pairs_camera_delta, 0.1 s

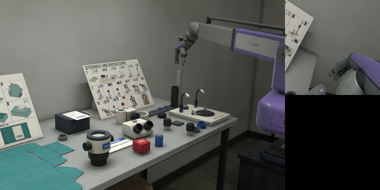R 221 -192 1878, -3 97 24, -47 -23 85, 44, tips 15 18 122, 24 77 123, 6 77 123, -9 31 79, -18 32 70. Base. Camera 530, 3 -97 -24

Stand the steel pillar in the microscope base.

position x=+0 y=+8 z=+2 grip=+1 thumb thumb_x=+0 thumb_y=+1 thumb_z=+0 index index_x=+0 index_y=-1 index_z=+0 middle middle_x=+0 middle_y=-1 middle_z=+0 ring ring_x=+0 ring_y=+0 ring_z=+0 little little_x=+0 little_y=+0 little_z=+1
